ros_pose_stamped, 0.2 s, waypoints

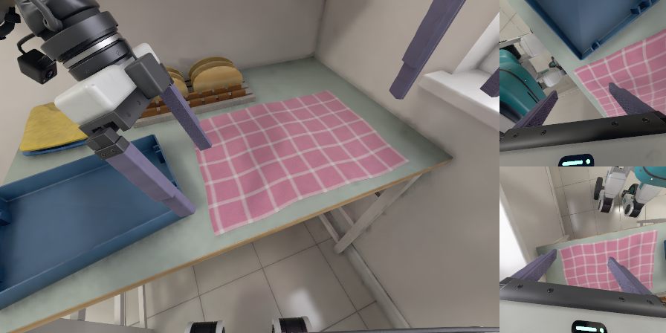R 413 -296 237, 0 0 -100, 0 100 0, 128. L 353 75 140, -12 -38 -91, 99 -6 -11, 128. Base. Head -2 50. Camera 147 -3 391, 64 -2 -77, -4 -100 0
right_pose: {position: {x: 0.4134, y: -0.2958, z: 0.2371}, orientation: {x: 0.000, y: 1.000, z: 0.000, w: 0.000}}
right_gripper: {position: 0.1280}
left_pose: {position: {x: 0.3532, y: 0.0745, z: 0.1399}, orientation: {x: 0.706, y: 0.677, z: -0.181, w: 0.098}}
left_gripper: {position: 0.1280}
base: {forward: 0.0000, left: 0.0000, turn_left: 0.000}
head: {pan: -0.038, tilt: 0.874}

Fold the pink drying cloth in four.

right_pose: {position: {x: 0.4131, y: -0.2959, z: 0.2365}, orientation: {x: 0.000, y: 1.000, z: 0.000, w: 0.000}}
left_pose: {position: {x: 0.3429, y: 0.0477, z: 0.1313}, orientation: {x: 0.670, y: 0.726, z: -0.141, w: 0.063}}
base: {forward: 0.0000, left: 0.0001, turn_left: 0.000}
